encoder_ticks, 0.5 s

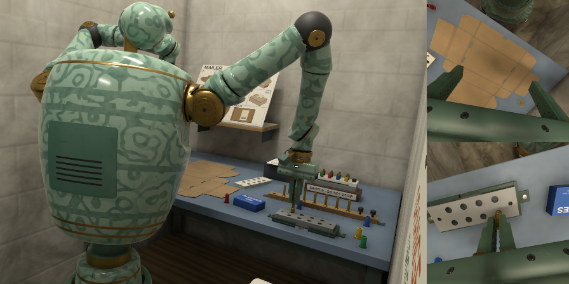R joints 23 134 -69 135 108 -31 32, 195 -497 867, 0 1 -100, 32 95 1, 7. L joints 140 11 -97 108 157 -97 121, 349 -15 1093, 0 0 -100, 0 100 0, 110. Torso joints 258. Base. Camera -804 -456 1203, 96 21 -18, 23 -97 7
2306,3571,1266,3583,3276,1694,2409,7,3644,2172,949,3276,3832,947,3425,110,258,0,0,2048

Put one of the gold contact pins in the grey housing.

2287,3549,1266,3577,3230,1713,2443,0,3644,2172,949,3276,3832,947,3425,110,258,0,0,2048
